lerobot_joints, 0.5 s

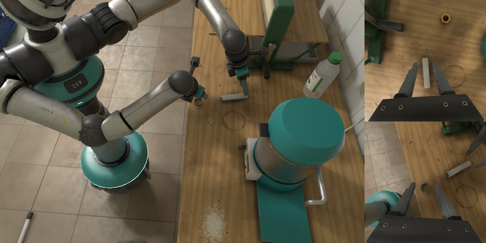R joints 67 -23 -70 67 -106 78 -32, 281 327 59, -20 50 -84, 92 39 1, 53. L joints -21 98 14 104 -103 74 78, 373 478 59, 21 25 -95, 84 -53 5, 39. Torso joints 159. Camera 669 -74 778, -40 34 -85, 65 76 -1
{"right_j1.pos": 67.3, "right_j2.pos": -22.8, "right_j3.pos": -69.9, "right_j4.pos": 66.8, "right_j5.pos": -105.5, "right_j6.pos": 77.9, "right_j7.pos": -31.6, "right_grip.pos": 66, "left_j1.pos": -20.7, "left_j2.pos": 97.5, "left_j3.pos": 13.5, "left_j4.pos": 104.2, "left_j5.pos": -102.9, "left_j6.pos": 74.0, "left_j7.pos": 78.0, "left_grip.pos": 49, "t1.pos": 158.7}

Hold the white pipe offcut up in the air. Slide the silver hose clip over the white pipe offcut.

{"right_j1.pos": 67.0, "right_j2.pos": -23.2, "right_j3.pos": -76.6, "right_j4.pos": 62.8, "right_j5.pos": -103.4, "right_j6.pos": 72.2, "right_j7.pos": -33.4, "right_grip.pos": 66, "left_j1.pos": -29.9, "left_j2.pos": 100.8, "left_j3.pos": 13.3, "left_j4.pos": 101.5, "left_j5.pos": -101.6, "left_j6.pos": 64.7, "left_j7.pos": 78.8, "left_grip.pos": 49, "t1.pos": 158.4}
